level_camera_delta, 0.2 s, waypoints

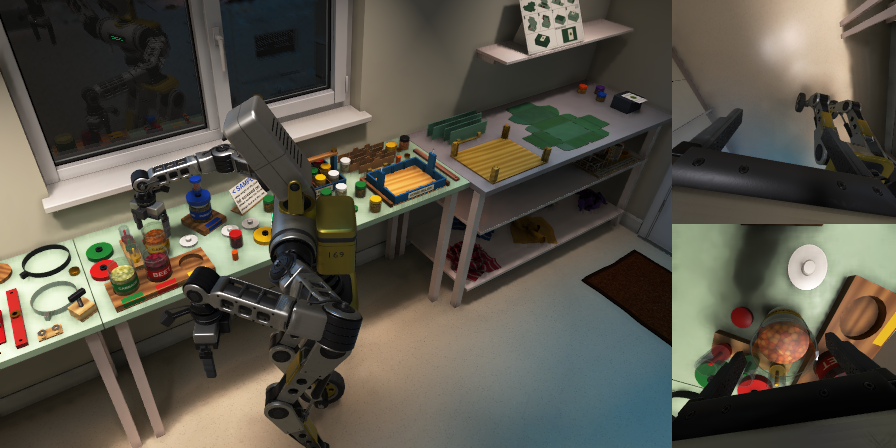R -638 1193 1470, 0 100 0, 93 0 -37, 110. L -262 972 763, 0 100 0, -4 0 100, 110. Base. Camera 1307, 1 62 79, 100 -1 0

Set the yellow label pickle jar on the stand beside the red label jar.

R500522500500500500500 L500500500 B500500500
